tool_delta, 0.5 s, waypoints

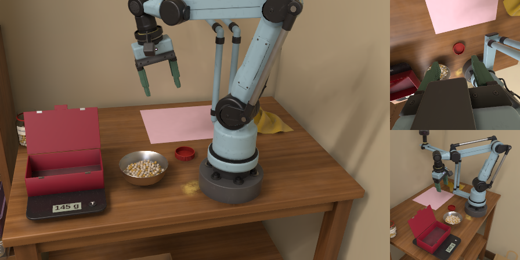R -65 438 1031, 23 97 3, 94 -23 26, 70. Camera 1450, 2 48 88, 100 -5 0

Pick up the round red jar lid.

R471515560482490385500
